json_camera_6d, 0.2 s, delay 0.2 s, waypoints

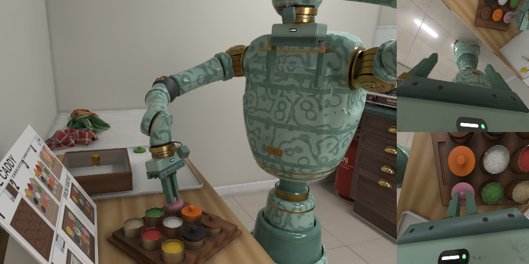R -71 181 856, 19 97 14, -51 22 -83, 14. L 218 -122 715, -2 96 28, -70 -22 68, 110. Base. Camera 1296, 2 -96 -27
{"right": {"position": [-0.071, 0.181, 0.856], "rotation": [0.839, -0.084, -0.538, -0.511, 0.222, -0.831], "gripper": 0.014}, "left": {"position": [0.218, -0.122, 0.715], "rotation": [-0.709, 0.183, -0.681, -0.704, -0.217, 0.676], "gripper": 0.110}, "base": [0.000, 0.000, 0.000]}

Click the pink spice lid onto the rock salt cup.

{"right": {"position": [-0.072, 0.181, 0.857], "rotation": [0.838, -0.079, -0.539, -0.513, 0.222, -0.829], "gripper": 0.033}, "left": {"position": [0.217, -0.122, 0.714], "rotation": [-0.709, 0.180, -0.682, -0.705, -0.207, 0.678], "gripper": 0.110}, "base": [0.000, 0.000, 0.000]}
